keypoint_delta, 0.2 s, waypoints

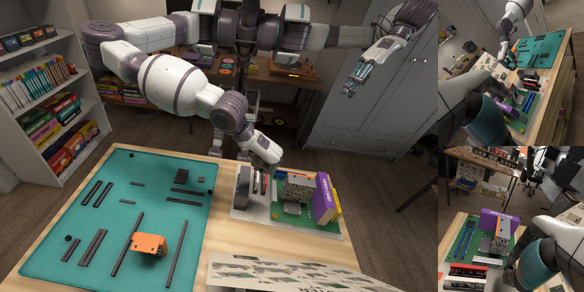R 176 503 454, 9 98 16, 89 0 -46, 2, tips 21 41 153, 24 73 155, 9 55 82. L 526 309 705, 0 100 0, 75 0 66, 119, tips 21 12 152, 34 -127 155, 9 -129 155. Base. Camera 694, 4 67 74, 100 -7 0

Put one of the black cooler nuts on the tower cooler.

R547501476508500497500500501t502506499i501494498m500500500 L500500500500500500500499500t501500500i500498500m500499500 B500500500
